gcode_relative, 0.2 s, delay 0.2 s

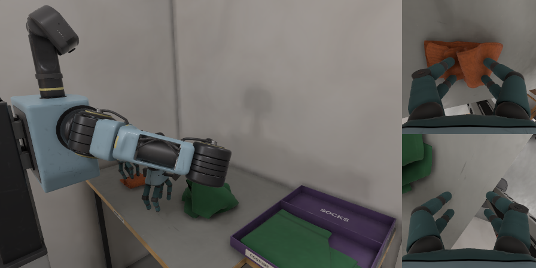R 289 -139 116, 0 0 -100, -91 -42 0, 59, tips 19 -38 131, 19 37 131, -19 37 131, -19 -37 131. L 389 277 43, 6 -34 -94, 15 -93 34, 49, tips 18 33 131, 19 -33 131, -19 -32 131, -19 32 131. Base. Camera -105 -785 574, 66 70 -27, 72 -69 -3

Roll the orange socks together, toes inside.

T1 G91 G1 X0.0 Y0.0 Z0.0 A0.0 B0.0 C0.0 S59.2
T2 G91 G1 X0.5 Y-1.8 Z-0.5 A4.6 B0.4 C-3.1 S51.0
